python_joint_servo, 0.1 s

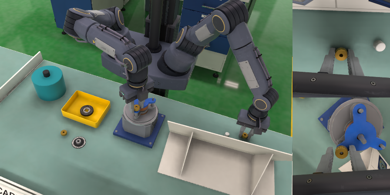R joints -16 65 58 61 -60 95 -172, 489 112 176, 0 0 -100, -84 54 0, 31. L joints 11 33 -53 98 21 44 -67, 327 534 16, 0 0 -100, 1 -100 0, 24. Torso joints 477. Base. Camera 1066 334 916, -64 -21 -74, -36 93 4
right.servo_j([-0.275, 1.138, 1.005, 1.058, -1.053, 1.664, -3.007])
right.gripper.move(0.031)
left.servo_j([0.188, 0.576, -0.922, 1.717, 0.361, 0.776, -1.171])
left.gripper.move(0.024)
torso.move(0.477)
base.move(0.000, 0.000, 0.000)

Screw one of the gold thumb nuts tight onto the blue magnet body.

right.servo_j([-0.279, 1.139, 1.003, 1.051, -1.050, 1.668, -3.008])
right.gripper.move(0.000)
left.gripper.move(0.000)
